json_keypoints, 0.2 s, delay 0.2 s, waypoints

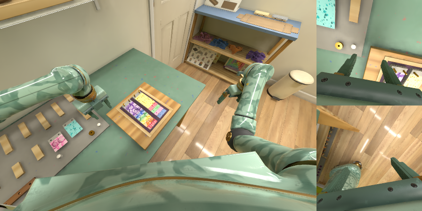R 439 -457 15, 0 0 -100, 0 -100 0, 110. L 405 228 91, 1 0 -100, 71 -71 0, 65. Base. Camera 144 -7 532, 51 -6 -86, -11 -99 0
{"right": {"points": [438.8, -457.3, 135.1, 438.7, -392.1, 15.2, 438.7, -522.1, 15.0]}, "left": {"points": [404.0, 228.3, 210.9, 434.7, 198.1, 91.1, 374.5, 258.1, 90.7]}, "base": [0.0, 0.0, 0.000]}

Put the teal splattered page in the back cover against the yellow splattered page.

{"right": {"points": [439.0, -457.4, 136.2, 438.9, -392.3, 16.2, 439.0, -522.3, 16.2]}, "left": {"points": [384.5, 320.6, 193.0, 414.9, 290.7, 73.1, 354.9, 350.8, 73.0]}, "base": [0.1, -0.1, 0.000]}
